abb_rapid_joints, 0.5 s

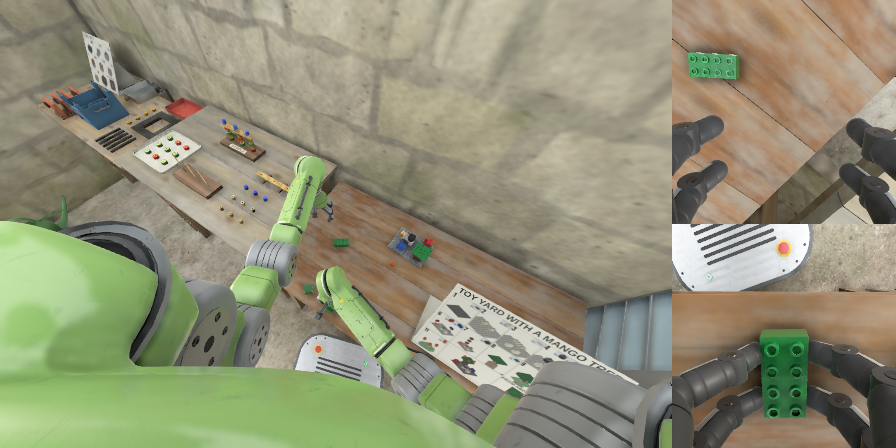R joints -53 -9 19 77 146 106 127, 287 79 23, 0 0 -100, 30 95 0, 25, tips 18 -20 146, 18 21 146, -18 20 146, -18 -21 145. L joints 3 5 51 40 39 -117 -33, 562 221 159, 0 0 -100, -34 94 0, 86, tips 19 51 147, 18 -51 147, -18 -50 147, -18 51 147. Torso joints 784. Base. Camera 100 19 896, 51 13 -85, 25 -97 0
T_ROB_R: MoveAbsJ [-53.3,-8.6,18.9,77.0,146.5,105.7,127.4], vmax, fine, tool0;
T_ROB_R: g_MoveTo 24.9;
T_ROB_R: Set_thumb [18.3,-19.8,145.7];
T_ROB_R: Set_index [18.4,21.1,145.8];
T_ROB_R: Set_middle [-18.4,20.5,145.6];
T_ROB_R: Set_ring [-18.4,-20.5,145.3];
T_ROB_L: MoveAbsJ [2.7,4.9,51.0,39.6,39.3,-117.3,-33.4], vmax, fine, tool0;
T_ROB_L: g_MoveTo 85.9;
T_ROB_L: Set_thumb [18.8,51.3,146.8];
T_ROB_L: Set_index [18.4,-50.6,146.8];
T_ROB_L: Set_middle [-18.4,-50.5,146.6];
T_ROB_L: Set_ring [-18.4,51.0,146.7];
Set_torso [784.0];
Set_base [0.0,0.0,0.0];

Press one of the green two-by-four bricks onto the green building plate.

T_ROB_R: MoveAbsJ [-34.8,-14.6,28.4,81.4,140.5,117.0,81.9], vmax, fine, tool0;
T_ROB_R: g_MoveTo 9.9;
T_ROB_R: Set_thumb [18.2,6.4,132.8];
T_ROB_R: Set_index [18.4,-16.9,125.9];
T_ROB_R: Set_middle [-18.4,-16.4,125.8];
T_ROB_R: Set_ring [-18.4,15.8,125.6];
T_ROB_L: MoveAbsJ [-2.6,8.2,43.9,37.2,34.8,-108.6,-32.9], vmax, fine, tool0;
T_ROB_L: g_MoveTo 86.1;
T_ROB_L: Set_thumb [18.9,51.8,146.9];
T_ROB_L: Set_index [18.4,-50.9,146.7];
T_ROB_L: Set_middle [-18.4,-50.8,146.6];
T_ROB_L: Set_ring [-18.4,51.4,146.6];
Set_base [-0.1,0.1,0.0];
